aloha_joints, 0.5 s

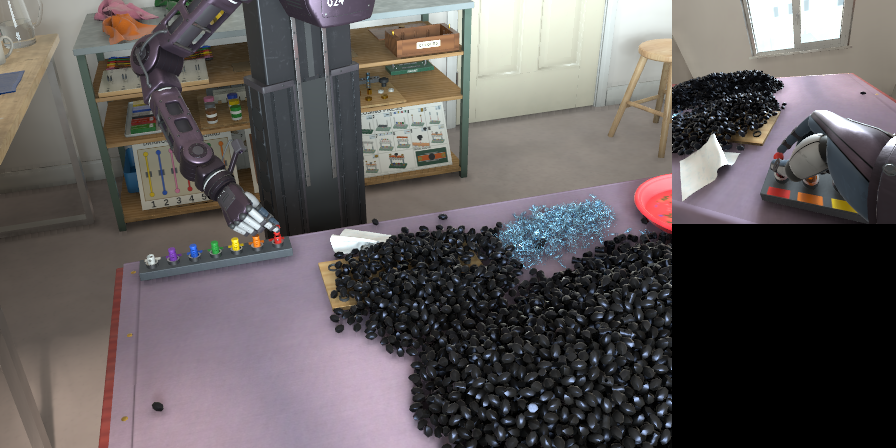R joints -43 38 9 100 128 -16 -39, 294 -300 63, 37 64 -67, 90 -43 7, 2, tips 13 30 104, 13 52 106, 5 37 60, -8 34 53, -18 33 49. Torso joints 723. Base. Camera 1402 -781 733, -76 42 -49, 52 85 -7
[-0.754, 0.664, 0.152, 1.739, 2.227, -0.271, -0.687, 0.03, 0.013, 0.030, 0.104, 0.013, 0.052, 0.106, 0.005, 0.037, 0.060, -0.008, 0.034, 0.053, -0.018, 0.033, 0.049, 0.723, 0.000, 0.000, 0.000]

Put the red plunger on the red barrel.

[-0.766, 0.630, 0.125, 1.771, 2.198, -0.145, -0.663, 0.00, 0.013, 0.032, 0.104, 0.014, 0.048, 0.105, 0.005, 0.037, 0.060, -0.008, 0.034, 0.053, -0.018, 0.033, 0.049, 0.723, 0.000, 0.000, 0.000]
